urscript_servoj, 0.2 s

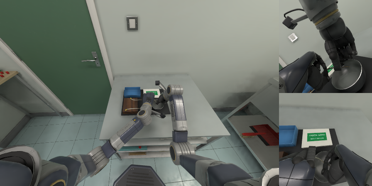R joints -10 34 4 83 3 -91 41, 566 -95 47, -14 46 -88, 86 -38 -34, 0, tips 17 38 106, 19 51 107, 6 43 72, -10 40 64, -22 40 57. L joints -7 21 -39 83 -46 -44 57, 590 -49 68, 64 -6 -77, -75 16 -64, 0, tips 18 -38 106, 19 -53 107, 7 -45 63, -10 -43 56, -22 -42 51. Torso joints 572. Base. Camera 114 5 615, 69 5 -72, 7 -100 0
servoj([-0.1748, 0.5902, 0.0733, 1.4412, 0.0538, -1.5929, 0.7113]) # right
rq_move(255) # right
set_thumb([0.017, 0.038, 0.106]) # right
set_index([0.019, 0.051, 0.107]) # right
set_middle([0.006, 0.043, 0.072]) # right
set_ring([-0.010, 0.040, 0.064]) # right
set_little([-0.022, 0.040, 0.057]) # right
servoj([-0.1195, 0.3668, -0.6805, 1.4537, -0.8006, -0.7624, 0.9992]) # left
rq_move(255) # left
set_thumb([0.018, -0.038, 0.106]) # left
set_index([0.019, -0.053, 0.107]) # left
set_middle([0.007, -0.045, 0.063]) # left
set_ring([-0.010, -0.043, 0.056]) # left
set_little([-0.022, -0.042, 0.051]) # left
set_torso([0.572])
set_base([0.000, 0.000, 0.0000])

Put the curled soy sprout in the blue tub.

servoj([-0.1750, 0.5817, 0.0736, 1.4531, 0.0543, -1.5963, 0.7112]) # right
set_thumb([0.018, 0.040, 0.105]) # right
set_index([0.019, 0.049, 0.107]) # right
set_middle([0.006, 0.043, 0.070]) # right
set_ring([-0.010, 0.040, 0.062]) # right
set_little([-0.021, 0.040, 0.056]) # right
servoj([-0.1112, 0.3673, -0.6785, 1.4589, -0.7890, -0.7578, 0.9854]) # left
rq_move(254) # left
set_thumb([0.018, -0.042, 0.105]) # left
set_index([0.020, -0.049, 0.105]) # left
set_little([-0.021, -0.041, 0.052]) # left
set_base([0.000, 0.000, 0.0001])
